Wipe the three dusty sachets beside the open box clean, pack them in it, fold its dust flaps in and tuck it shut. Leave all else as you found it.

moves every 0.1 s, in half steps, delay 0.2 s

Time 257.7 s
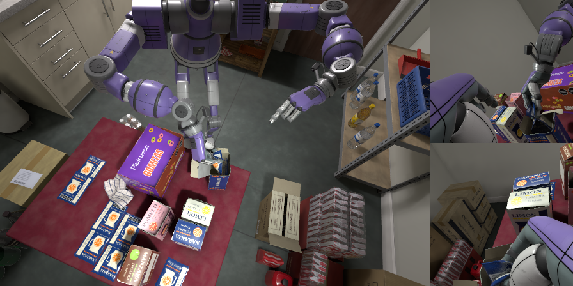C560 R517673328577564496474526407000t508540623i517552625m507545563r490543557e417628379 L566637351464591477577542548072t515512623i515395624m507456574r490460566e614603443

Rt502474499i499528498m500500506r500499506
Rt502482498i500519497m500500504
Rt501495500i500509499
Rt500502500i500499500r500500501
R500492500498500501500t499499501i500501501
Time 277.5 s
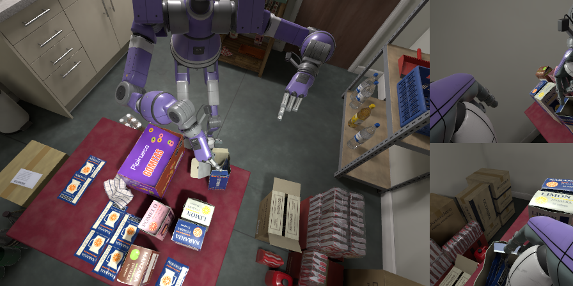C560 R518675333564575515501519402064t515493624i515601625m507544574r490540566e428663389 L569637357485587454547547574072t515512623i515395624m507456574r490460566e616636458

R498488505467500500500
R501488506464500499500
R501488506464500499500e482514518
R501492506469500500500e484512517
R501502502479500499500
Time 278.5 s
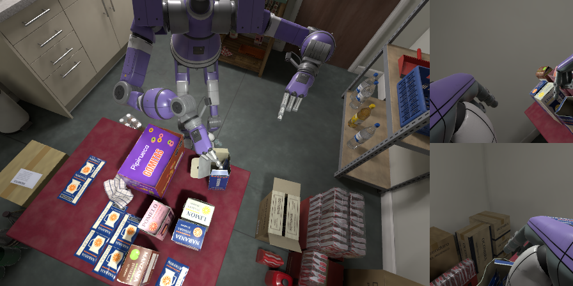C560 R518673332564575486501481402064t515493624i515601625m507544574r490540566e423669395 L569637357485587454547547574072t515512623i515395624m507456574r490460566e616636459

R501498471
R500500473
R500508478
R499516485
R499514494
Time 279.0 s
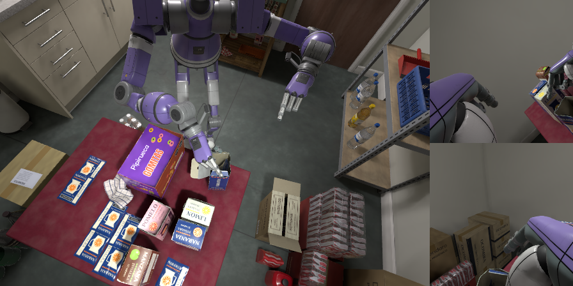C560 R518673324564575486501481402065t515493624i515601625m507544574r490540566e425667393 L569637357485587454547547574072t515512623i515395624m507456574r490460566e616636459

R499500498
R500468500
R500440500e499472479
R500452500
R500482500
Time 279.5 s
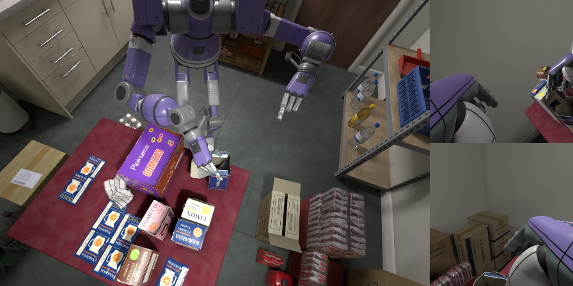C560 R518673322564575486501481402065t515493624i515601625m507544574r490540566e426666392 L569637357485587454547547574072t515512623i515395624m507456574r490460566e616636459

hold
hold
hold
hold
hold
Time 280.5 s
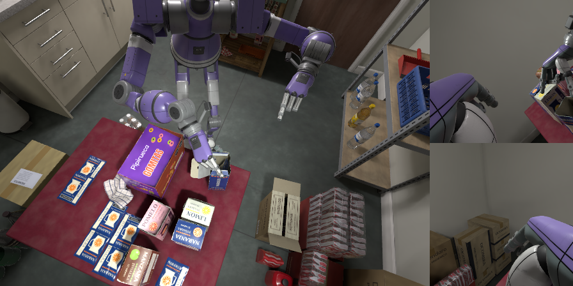C560 R518667322564575486501481402065t515493624i515601625m507544574r490540566e426663390 L569637357485587454547547574072t515512623i515395624m507456574r490460566e616636458

hold
hold
hold
hold
hold
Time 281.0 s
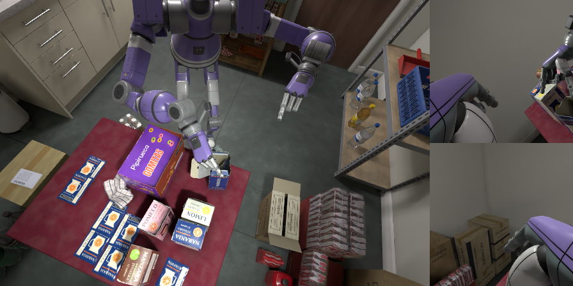C560 R518667322564575486501481402065t515493624i515601625m507544574r490540566e426663390 L569637357485587454547547574072t515512623i515395624m507456574r490460566e616636458

hold
hold
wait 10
R500504467
R502508435
R502512421
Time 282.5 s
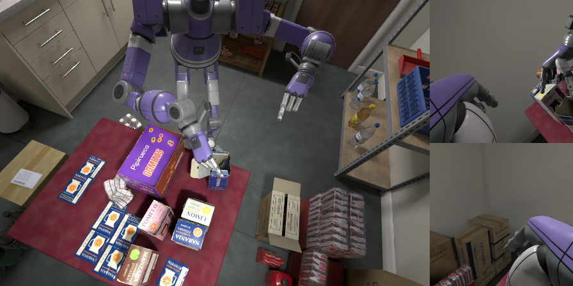C560 R518667322564575486501481402065t515493624i515601625m507544574r490540566e426663390 L569637357485587454547547574072t515512623i515395624m507456574r490460566e616636458

R502516426
R501524451
R500532482
R500534500
R499528503
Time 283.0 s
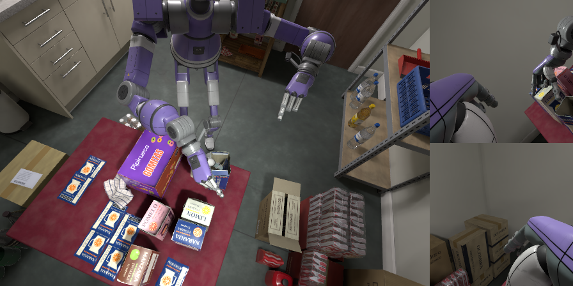C560 R518670306565575487501482402065t515493624i515601625m507544574r490540566e432659385 L569637357485587454547547574072t515512623i515395624m507456574r490460566e616636458

R499518503
R500502500
R501484502e495488494
R499466503
R500456504
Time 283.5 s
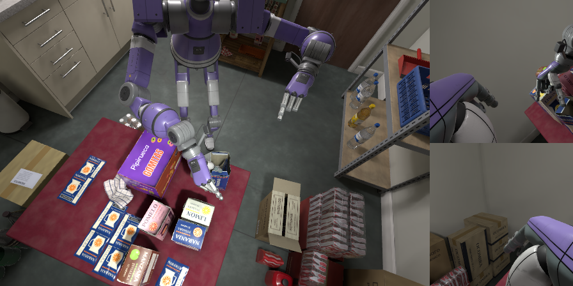C560 R518676306564575486501481402065t515493624i515601625m507544574r490540566e433662387 L569637357485587454547547574072t515512623i515395624m507456574r490460566e616636458

R500460504
R500474504
hold
R500500500
hold
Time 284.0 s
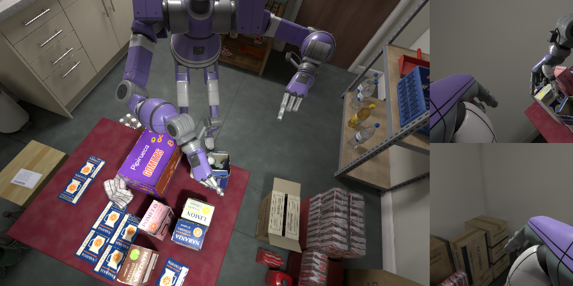C560 R518667307564575486501481402065t515493624i515601625m507544574r490540566e431658385 L569637357485587454547547574072t515512623i515395624m507456574r490460566e616636459

hold
hold
hold
hold
hold
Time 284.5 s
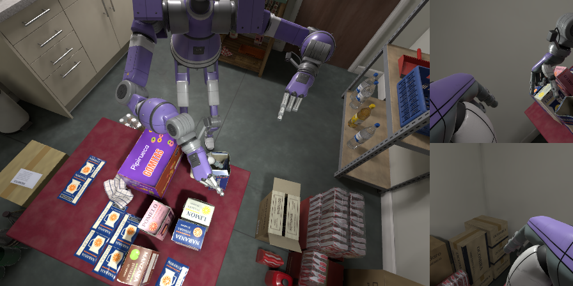C560 R518667307564575486501481402065t515493624i515601625m507544574r490540566e431658385 L569637357485587454547547574072t515512623i515395624m507456574r490460566e616636459

hold
hold
hold
hold
hold
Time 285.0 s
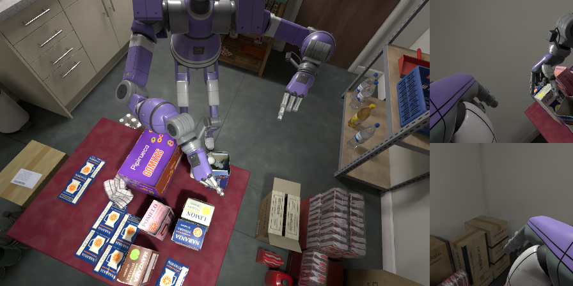C560 R518667307564575486501481402065t515493624i515601625m507544574r490540566e431658385 L569637357485587454547547574072t515512623i515395624m507456574r490460566e616636458

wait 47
R496468511495502503500t500506500i500495500 L474532468497486499500t500495502i500511502
R492442526488504508500 L448562434493472499500t500490502i500516502e464582426
R485448552479510517500i500495500 L432574418490466498500t500489501i500516501e442610403
R477476577469516524500t499505501i500496501 L432572418489466496500t500488500i500511500e423612404
R474490594464520526500t499501500i500499500 L431572420489464496500t500490500i500511500
R474494599462520527500e481528525 L432572419489464496500t500489500i500512500
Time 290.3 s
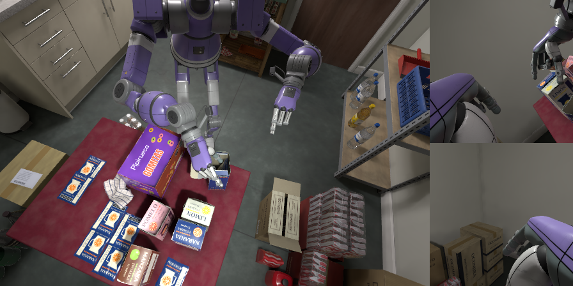C560 R516659312559577477499473404056t516499624i515595625m507544574r490540566e429657385 L561648346493586449536550579056t515503625i515410626m507456574r490460566e610650446

R473504597461520530500e487528524 L432576418492464497500t500489500i500510500
R474514594461520530500e496532524 L434572423492466497500t500490500i500505500
R477530586461520530500e502536528 L457544452494478496500t500491500i500503500
R482546578463520529500e506540531 L483516484t500499499i500505499r500500499
R489572561466518527500e507544537 Lt500501500i500501500
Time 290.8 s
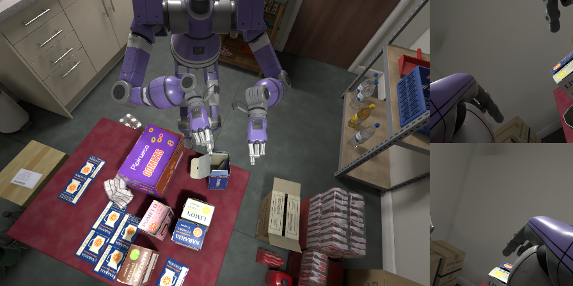C560 R508658335532575442493441420054t515500624i515594625m507544574r490540566e424665392 L544666325512582444512555583032t515487625i515424626m507456574r490460566e583673426

R495600540467516525500e508546540 Lt500498500
R498612514472514520500e511540537 Lt500493500i500505500
R502610495479512517500e517530527 Lt500498500i500499500r500500501
R502572468487506511500 Lt500499500
R503530452
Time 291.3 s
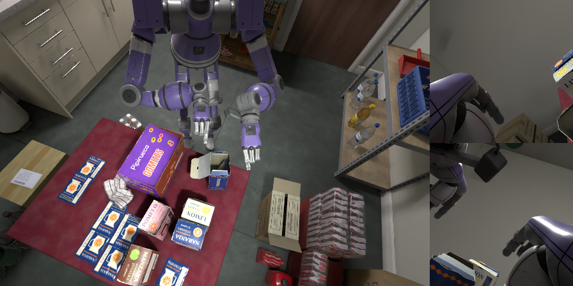C560 R504677348506557418498418442055t515500624i515594625m507544574r490540566e426676401 L542668323515581443509556582026t515482625i515427625m507456574r490460565e579675425

R500506462
R499500485
R499500498
hold
hold
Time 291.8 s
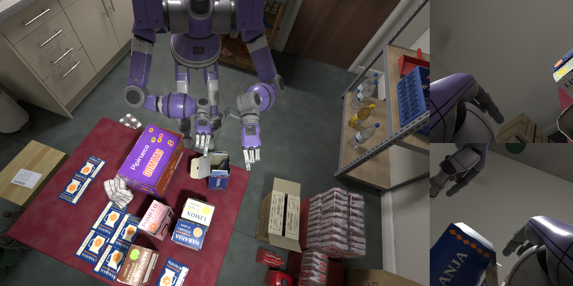C560 R504687340501553415500415447055t515500624i515594625m507544574r490540566e428677401 L542668323515581443509556582025t515481624i515426625m507456574r490460566e579675425

hold
R501500479
R501498460
R494488456
R488480466e491480482
R480470481
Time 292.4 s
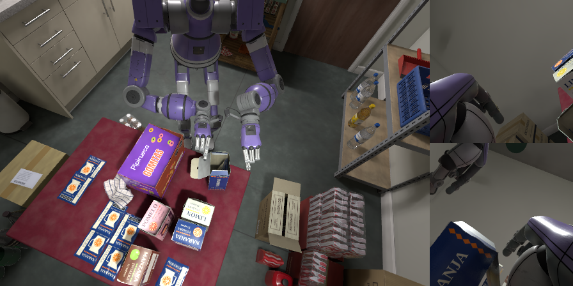C560 R504686336501553415501415447055t515500624i515594625m507544574r490540566e428676400 L542668323515581443509556582025t515481624i515426625m507456574r490460566e579675425

R472462493
R469458500
R471456500
R478454500500500496500
R484452499501500488500t500502500i500498500e485484492
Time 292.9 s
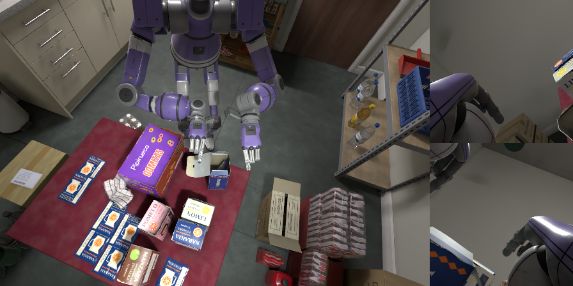C560 R499678331501553415501415447055t515500624i515594625m507544574r490540566e423672398 L542668323515581443509556582025t515481624i515426625m507456574r490460566e579675425

R491452500504500480500t500506501i500495501r500500499e491486491
R495452498509500472500t501511501i501490501m500500497r500500497e497490493
R502464495519496466500t501517500i501485500e497492495
R507478492531492467500t501516500i501485500m500500497r500500497e498490492
R511490490540488472500t500497499i500504499m500499503r500500502e496486491
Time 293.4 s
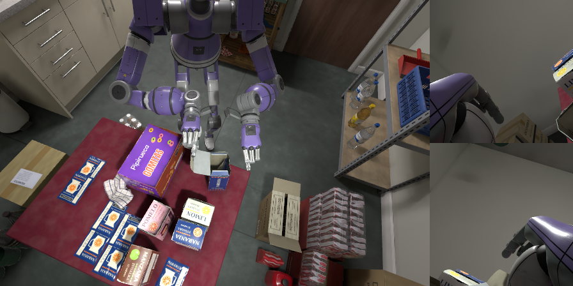C560 R495666331509555417489418444047t515505625i515589626m507544573r490540565e419668396 L542668323515581443509556582025t515481624i515426625m507456574r490460566e579675425

R513496489543486475500t500496499i499504499e495484489
R515500490543484479500e494480487
R517502490545482483500
R516504488545480487500i500499500
R516506488544476490500
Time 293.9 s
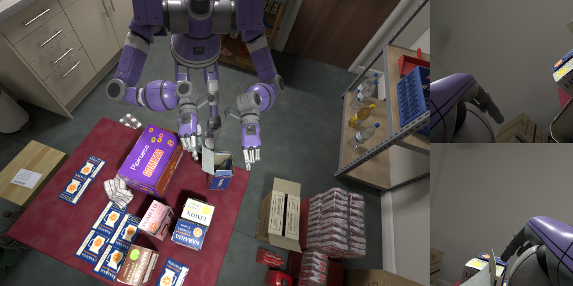C560 R499664329532574442479446419037t515511624i515583625m507543574r490540566e417665394 L542668323515581443509556582025t515481624i515426625m507456574r490460566e579675425

R519508489541470493500
R520508490535464494500
R518510496515460499500
R515512499495454503500e476484501
R512512503482452504500e472488507
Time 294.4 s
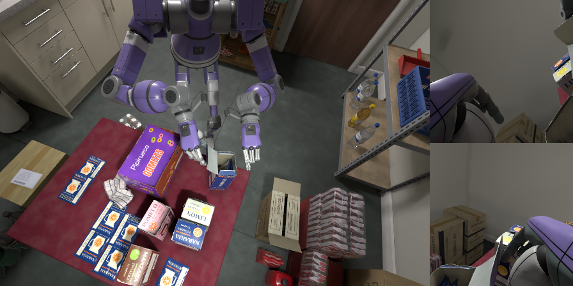C560 R504666328548586482497481402036t515512624i515582625m507543575r490540566e417658390 L542668323515581443509556582025t515481624i515426625m507456574r490460566e579675425

R510512502476454505500e473490509
R508514503474454506500e475488508
R506514504476454505500e477484502
R505512502475456503500e482480500
R504512500475456503500e487478495
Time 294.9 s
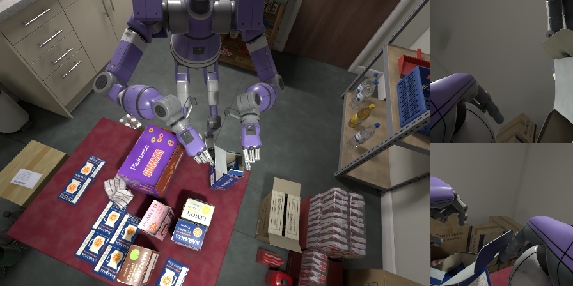C560 R508669329549587491538469413036t515512624i515582625m507543575r490540566e411654391 L542668323515581443509556582025t515481624i515426625m507456574r490460566e579675425

R504510500475456503500
R505512497476454505500 L498502501
R505510497476454505500 L493504499
R508512498476456505500 L487512500
R508512498473454504500 L482514500
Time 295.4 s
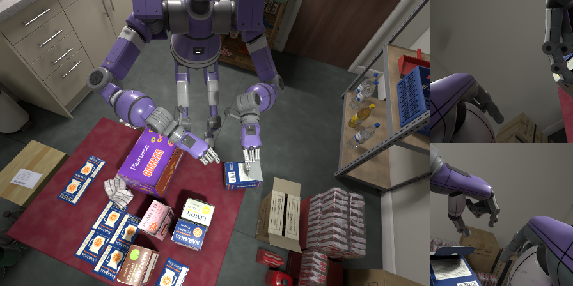C560 R509672329549587491569455444036t515512624i515582625m507543575r490540566e408649389 L542668323515581443509556582025t515481624i515426625m507456574r490460566e579675425

R510512497473454504500 L482514500
R509514496474454506500 L482514500
R511514495476458505500 L485514501
R507510497486474502500 L489510501
R502504499494490501500
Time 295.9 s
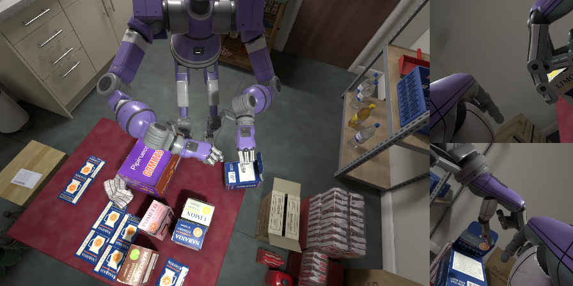C560 R511675328549587492586450487036t515512624i515582625m507543575r490540566e418653386 L538672323515581443509556582025t515481624i515426625m507456574r490460566e576677425

hold
hold
hold
hold
hold
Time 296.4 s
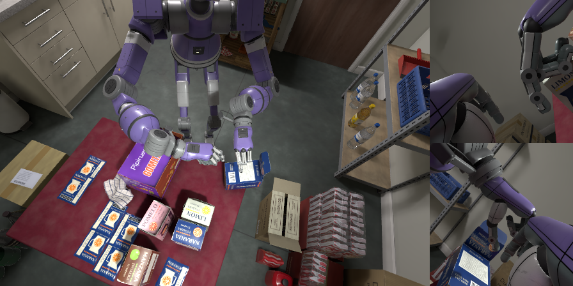C560 R512677328549587492587451501036t515512624i515582625m507543575r490540566e422653385 L537673323515581443509556582025t515481624i515426625m507456574r490460566e575678425

hold
hold
hold
hold
R488468503504504500500t500495500i500505500 L500464500t500505500i500495500
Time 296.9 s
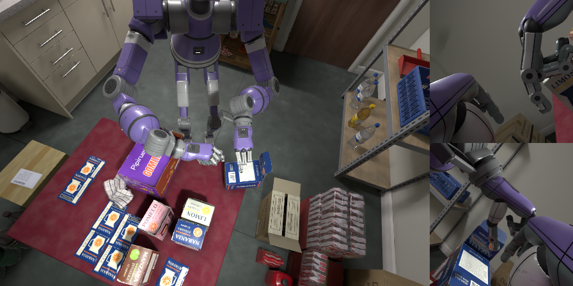C560 R512677327549587492587451501036t515512624i515582625m507543575r490540566e422653385 L537673323515581443509556582025t515481624i515426625m507456574r490460566e575678425

R472438507512512501500t500489500i500511500 L504428498501500502500t500510500i500489500
R443438512521524501500t500488500i500511500e433464512 L516422501505502515500t500515500i500485500
R417464516529534501500e412468529 L536442505512506530500t500518500i500483500
R403480520535538503500 L550466507517508541500t500518499i500483499
R399486520538540502500 L559482507521510548500t500517498i500484498
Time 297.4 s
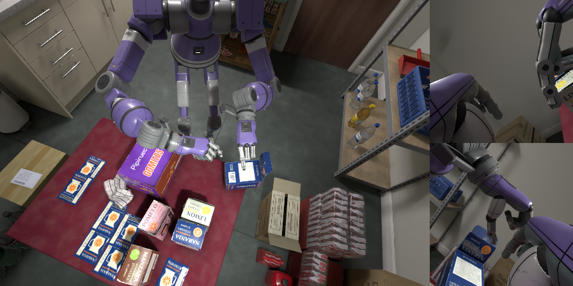C560 R506667329548588494587452489050t515503624i515592625m507543575r490540566e414649386 L538662323511582444507555583039t515490625i515415626m507456574r490460566e576674420

R399488520538542502500 L562494508522510550500
R397490521538542502500 L563498507522510550500
R395490522539542503500 L563500507522510550500
R403490520537538502500e439458554 L561502506522510550500
R441494511523524502500 L559506507520508550500
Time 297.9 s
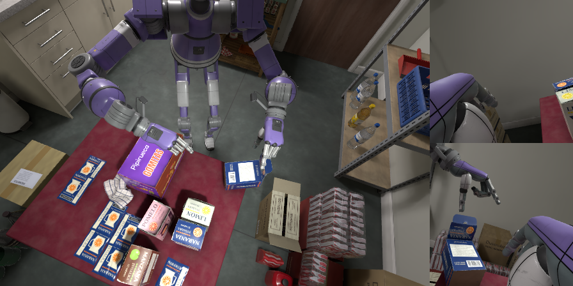C560 R480663335546589505575464445054t515499624i515594625m507543575r490540566e391641399 L551657325472587460495540591072t515512623i515394624m507456574r490460566e586668424

R478498504 L561510506521508552500
L561520506522510550500
L561528506522510550500
R499500498 L556546506521510548500
L552568506519508544500
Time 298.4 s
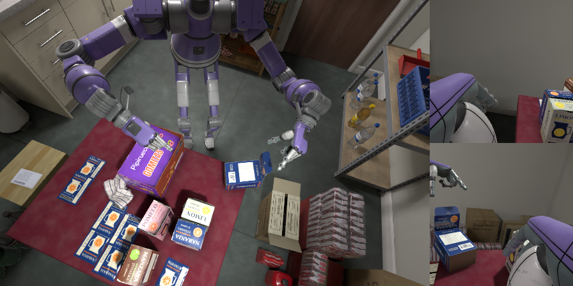C560 R466662338547588512563476426055t515499624i515594625m507543575r490540566e383635407 L566659328433571480490517598073t515513623i515394624m507456574r490460566e591666426

L538596504514506533500
L519616502509504518500
L507624501
L501620502
L500574500500498500500
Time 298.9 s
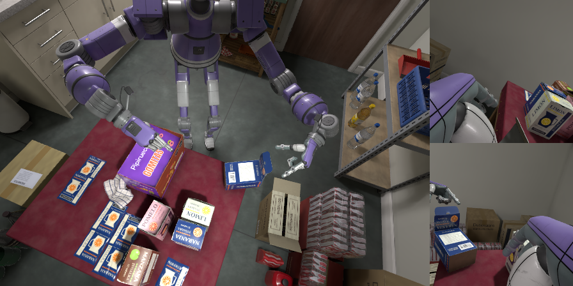C560 R466662338547588512564476426055t515499624i515594625m507543575r490540566e383635407 L576678330412546494494501600073t515513623i515394624m507456574r490460566e587666423

L500530500
L500502500
hold
hold
hold
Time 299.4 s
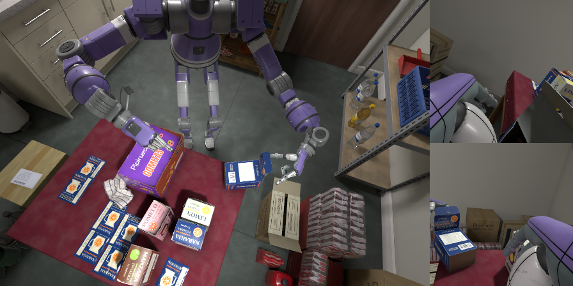C560 R466662338547588512564476427055t515499624i515594625m507543575r490540566e383635407 L576694330411546494493500600073t515513623i515394624m507456574r490460566e584668422

Lt500503499i501496498m499499505r500500501
Lt500510495i503488494m498490522r499498515
Lt500518490i504482489m497455540r497475541
Lt499519486i505480486m498423530r496438546
Lt499514488i504485487m499424510r498413521
Lt500507493r500432498
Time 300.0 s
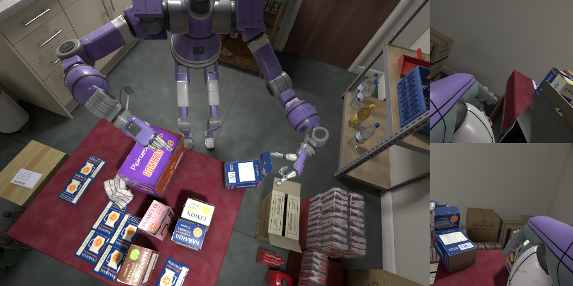C560 R466662338547588512564476427055t515499624i515594625m507543575r490540566e383635407 L576694330411546494493500600091t515522619i517385620m505446598r489458584e584668422

Lt501503496
Lt501501499i500499499r501490494
L497502499t500498502i500503503m501502503r500502502
L481510498t500492508i500509508m501508508r500509508
L465520497t500488509i500512510m500512510r500512510
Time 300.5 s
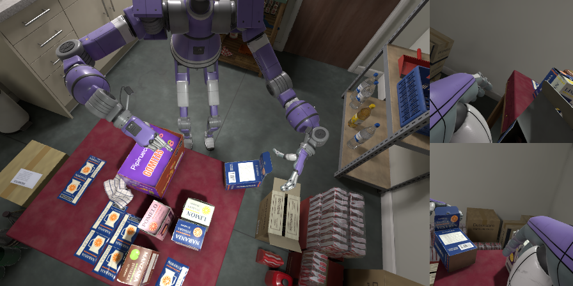C560 R466662338547588512564476427055t515499624i515594625m507543575r490540566e383635407 L576694330411546494493500600096t515536606i521370607m503370608r487371605e584668422

L456524497t500489508i500513509m500513509r500511509
L454524497t500492505i500507505m500506504r500506504
L454524497t500495503i500504503m500505503r500504502
L457522498t500496502i500503502m500503502r500503501
L462520498t500500501i500503501m500501500r500502501
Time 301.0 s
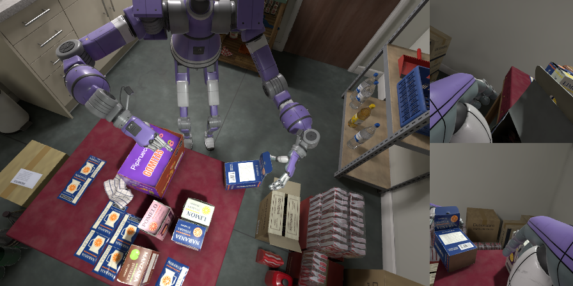C560 R466662338547588512564476427055t515499624i515594625m507543575r490540566e383635407 L568699329411546494493500600096t515524617i521385618m504384619r488384616e580673423

L471518499t500502498i500505502m500503501
L477512498t500503498i500501500m500501500
L477510498t500499500m500499500
L486506498t500495502i500501500m499500500
Lt500497502i500499500m500500501
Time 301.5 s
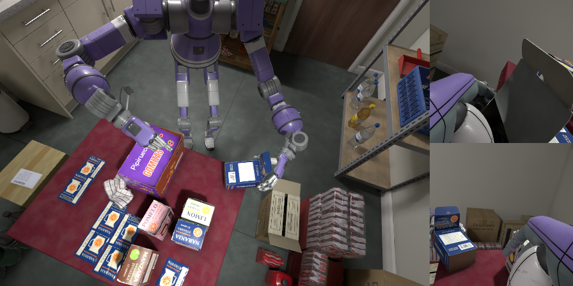C560 R466662338547588512564476427055t515499624i515594625m507543575r490540566e383635407 L559704329411546494493500600096t515522617i521389621m504387621r488386617e576677425

Li500500501
Lt500495502i500503502m500503502r500506504
Lt500490503i500507503m500505502r500508504
Lt500489503i500508503m500505502
Lm500504501r500504501
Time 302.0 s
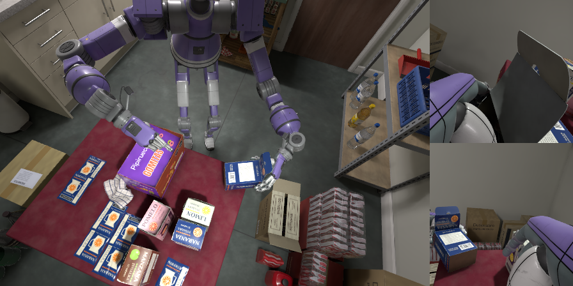C560 R466662338547588512564476427055t515499624i515594625m507543575r490540566e383635407 L557704328411546494493500600096t515519620i521388621m504387622r488387618e575678425

Li500505502
Li500504501m500502500r500502500
Lt500497501
Lt500497501i499504501m500502501
L497492499501500493500t500494502i499505502m500504502r500502500
L493484499502500486500t500493503r500503500
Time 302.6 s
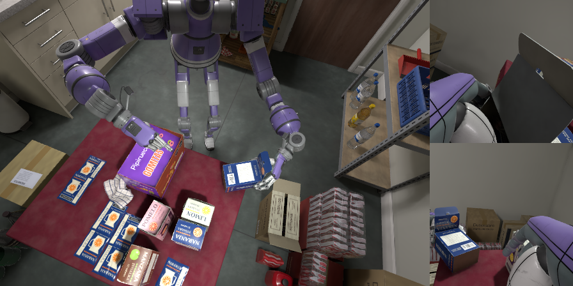C560 R466662338547588512564476427055t515499624i515594625m507543575r490540566e383635407 L557704328411546494493500600096t515510622i521396624m504393624r488396621e575678425

L488474497502502477500t500491504i500507503m500504501r500505500
L483466497502502472500r500502501
L478458495502502468500m500502500
L473458495503502465500m500501500r500501500e523484498
L471460494503502465500t500489502i500507501m500504500
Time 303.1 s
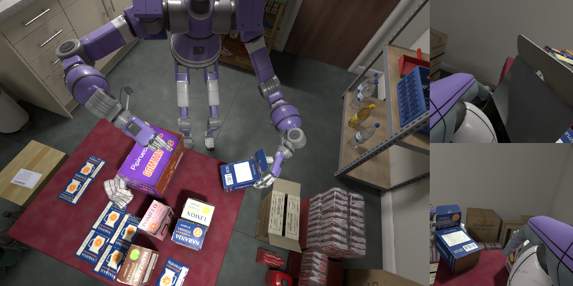C560 R466662338547588512564476427055t515499624i515594625m507543575r490540566e383635407 L555700328419558496494499600096t515515622i521394624m504397626r488399621e577677426

L471464494503502465500t500494501
L467462496503502465500t500495501i500503500m500504500r500502500
L466464499505502464500t500496501i500503500m500504500
L471472499503502470500
Lt501497500r500502500
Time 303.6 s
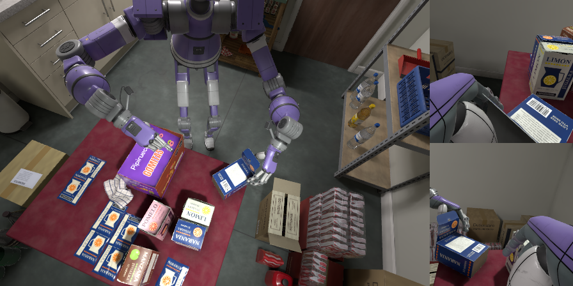C560 R466662338547588512564476427055t515499624i515594625m507543575r490540566e383635407 L548691327441581499495498600080t515499626i521406627m504402625r488400621e581673423

Lt500512498i500493499r500501500
Lt500507498i500498499m500505500r500505500
L500500500500500500500t500500498r500505500
Lt500493499i500507499m500505500r500505500
Lt500501500i500499500m500501500r500504500
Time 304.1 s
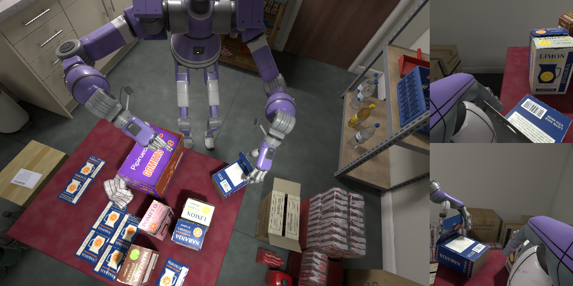C560 R466662338547588512564476427055t515499624i515594625m507543575r490540566e383635407 L545687327453588500496497600083t515503626i521404626m504406625r488403622e581670420

Lt500503500i500498500m500501500r500501500
Lt500498500i500502500r500502500
Lt500496500i500503500m500501500
Lt500492500i500505500m500502500
Lt500503499i500499499m500500499
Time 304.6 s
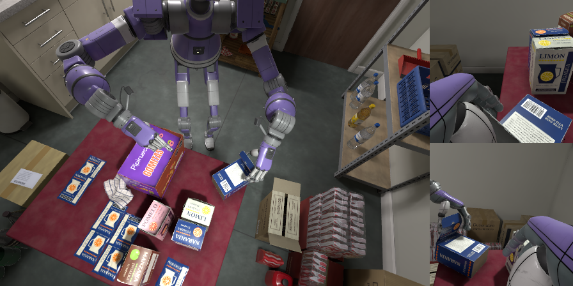C560 R466662338547588512564476427055t515499624i515594625m507543575r490540566e383635407 L545687327453588500496497600076t515500625i521407626m504410625r488409622e581670420

Lt500500499i500501499m500500499
Lt500500499m500501500
Lt500492500i500504500m500502500
Lt500498500i500501500m500500501
Lt500501500
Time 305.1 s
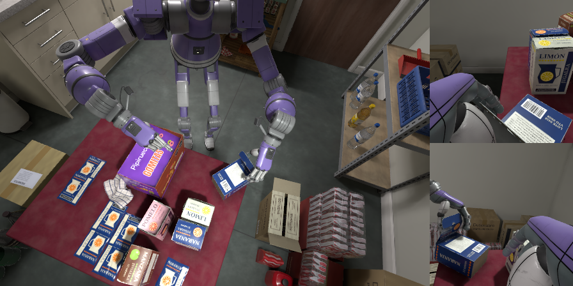C560 R466662338547588512564476427055t515499624i515594625m507543575r490540566e383635407 L545687327453588500496497600071t515496624i521410625m504411625r488410622e581670420

Li500498500
hold
hold
hold
L501490502495510489500t500504500i500497500m500496499r500497500
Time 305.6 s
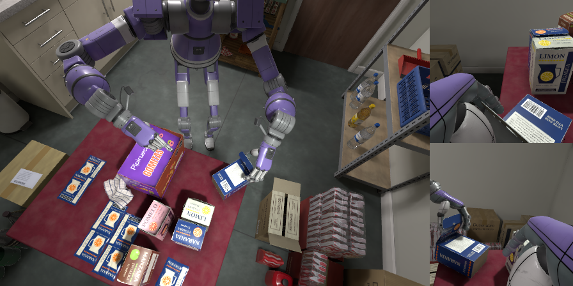C560 R466662338547588512564476427055t515499624i515594625m507543575r490540566e383635407 L545687327453588500496497600069t515495624i521411625m504411626r488410622e581670420

L502480504491520478500t500509500i500491500m500491499r500491500
L504474503489524472500t500514499i500488500m500486500r500489500
L502474504489526472500t501516497i500484497m500483499r500486499
L501476506489526472500r500488498
L500482509490524474500t500500501i500500501m500501500r500499500
